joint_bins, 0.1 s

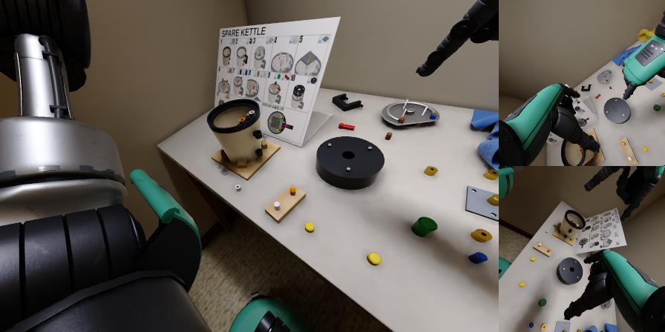R joints 118 33 -64 101 110 -82 -4, 452 16 256, 0 0 -100, 18 98 0, 72, tips 15 -12 123, 15 106 124, 6 44 74, -10 40 67, -21 39 60. L joints 157 53 -84 109 103 -103 58, 431 171 366, 0 0 -100, -100 -1 0, 71, tips 15 11 123, 15 -104 124, 6 -44 74, -10 -40 66, -22 -39 60. Torso joints 124. Base. Head 44 34. Camera 190 62 355, 41 58 -71, 66 -72 -20

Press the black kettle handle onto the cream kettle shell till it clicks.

128 128 128 128 128 128 128 190 128 128 128 128 128 128 128 128 128 128 128 128 128 128 128 129 124 126 124 125 124 135 145 128 143 125 128 114 125 128 129 130 128 128 130 128 128 130 128 128 128 128 128 128
